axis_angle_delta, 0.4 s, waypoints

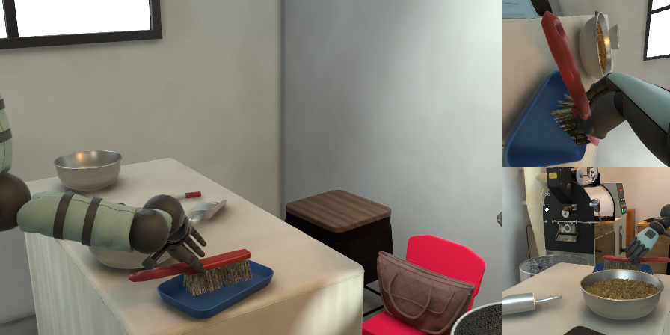R 406 24 78, 62 -2 -79, -2 100 -4, 30, tips 15 24 124, 22 69 126, 5 69 125, -12 61 121, -32 64 109. Camera -104 -1052 667, 50 82 -30, 85 -52 -1

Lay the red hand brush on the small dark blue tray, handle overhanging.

position: -0.1 0.0 -1.8; rotation: -0.90 -0.43 -0.01 0.8; gripper: 1.5; thumb: 0.5 3.4 -1.3; index: -0.2 -2.2 -0.7; middle: 0.0 -1.3 -0.5; ring: 0.0 0.0 0.0; little: 0.0 0.0 0.0
